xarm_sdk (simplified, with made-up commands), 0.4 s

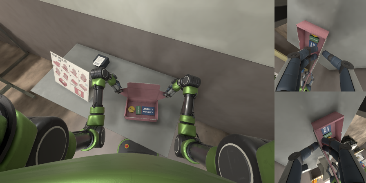R 500 -169 194, -20 49 -85, -93 19 33, 7, tips 0 -12 146, 12 12 147, -12 12 147. L 502 170 195, -21 -49 -85, 93 18 -33, 11, tips 0 14 145, 12 -14 147, -12 -14 147. Base. Camera 97 6 970, 46 4 -89, 9 -100 0
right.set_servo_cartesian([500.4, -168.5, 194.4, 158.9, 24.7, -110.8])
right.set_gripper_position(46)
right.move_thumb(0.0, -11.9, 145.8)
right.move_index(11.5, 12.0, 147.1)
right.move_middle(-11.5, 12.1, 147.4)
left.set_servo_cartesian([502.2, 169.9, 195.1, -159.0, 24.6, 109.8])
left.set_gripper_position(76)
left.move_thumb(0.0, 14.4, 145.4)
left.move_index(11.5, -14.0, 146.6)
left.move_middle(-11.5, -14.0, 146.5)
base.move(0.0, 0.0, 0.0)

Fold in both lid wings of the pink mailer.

right.set_servo_cartesian([493.9, -166.9, 192.4, 159.3, 25.0, -118.4])
right.set_gripper_position(0)
right.move_thumb(0.0, -4.6, 144.0)
right.move_index(11.5, 5.6, 144.9)
right.move_middle(-11.5, 4.4, 145.1)
left.set_servo_cartesian([496.1, 167.9, 193.8, -159.5, 24.8, 117.4])
left.set_gripper_position(0)
left.move_thumb(0.0, 6.5, 145.4)
left.move_index(11.5, -6.2, 146.7)
left.move_middle(-11.5, -10.7, 146.8)
base.move(0.0, -0.1, 0.0)
